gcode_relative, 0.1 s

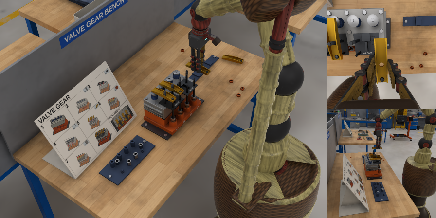R 489 -136 251, 0 -1 -100, 17 -99 1, 26. Base. Camera -424 941 1451, 50 -47 -72, -70 -71 -2

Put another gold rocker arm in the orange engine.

G91 G1 X9.0 Y18.9 Z-0.5 A0.0 B0.1 C-0.3 S17.7
